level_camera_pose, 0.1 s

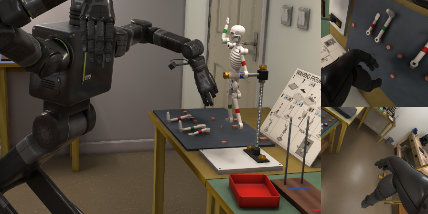R -124 189 1207, 0 100 0, 9 0 -100, 96, tips 15 -12 123, 21 106 124, 4 106 125, -13 107 122, -28 104 102. L 212 510 2103, 36 78 52, -16 -49 86, 29, tips 15 -25 125, 23 -69 125, 6 -69 125, -10 -40 66, -22 -39 59. Base. Camera 617, 1 25 97, 100 -3 0
R469547552500600500509500400096t500500500i500500500m500500500r500500500l500500500 L553627776536578552484451586029t500500500i500500500m500500500r500500500l500500500 B500500500

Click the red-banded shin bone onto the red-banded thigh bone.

L546631780523590538479467592029t500500499r500500499
